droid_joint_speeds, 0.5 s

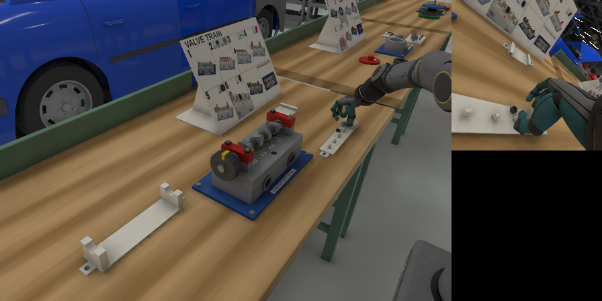R joints 46 48 -10 68 38 34 -48, 471 -443 882, 0 1 -100, 87 -49 0, 12, tips 14 22 90, 14 57 92, 5 37 62. Torso joints 505. Base. Camera 228 527 1388, 48 -68 -56, -80 -59 3

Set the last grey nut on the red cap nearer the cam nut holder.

[0.03, 0.07, 0.08, 0.06, 0.05, -0.13, -0.10, 0.85, 0.000, 0.000, 0.000, 0.000, 0.000, 0.000, 0.000, 0.000, 0.000, 0.000, 0.000, 0.000, 0.000]
